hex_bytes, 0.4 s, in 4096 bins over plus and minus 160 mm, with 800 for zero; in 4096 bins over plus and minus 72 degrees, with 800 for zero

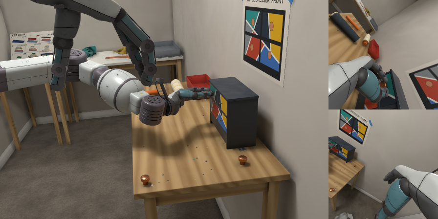R -111 122 458, 0 100 0, 99 0 10, 119, tips 21 -14 152, 30 130 154, 6 130 155. L 138 381 1062, 99 0 11, 10 -22 -97, 16, tips 23 -40 153, 34 -74 154, 9 -77 154. Base. Camera 536, -3 38 93, 100 7 0

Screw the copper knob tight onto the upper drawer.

8008008008008008000008008008008008008008008008007F48097FB7FD803B03FE57F280A80C8057E880D800800800800800800
